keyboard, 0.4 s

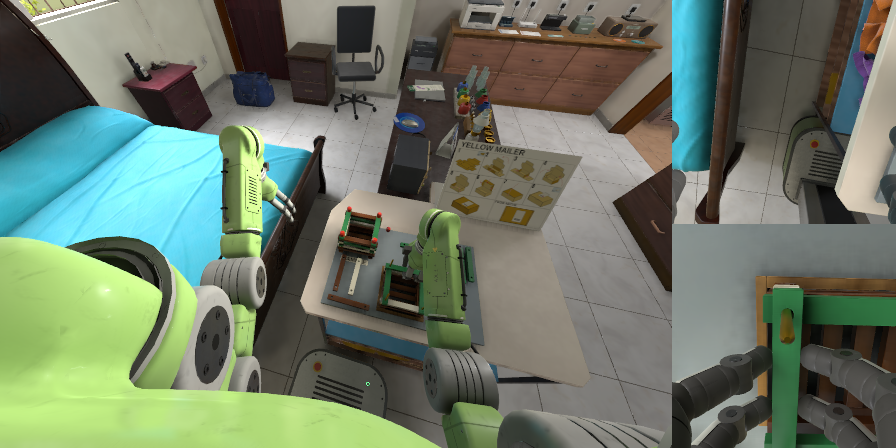R 247 694 307, 0 100 0, -20 0 -98, 16, tips 18 -14 146, 18 18 146, -18 16 147, -18 -15 147. L -213 562 443, 0 100 0, 100 0 -9, 126, tips 18 74 147, 18 -74 147, -18 -74 147, -18 74 147. Base. Camera 776, 0 81 58, 100 0 0

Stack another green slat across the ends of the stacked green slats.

R> d1 r4 z14 thumb 0 -7 0 index 0 5 0 middle 0 6 0 ring 0 -7 0
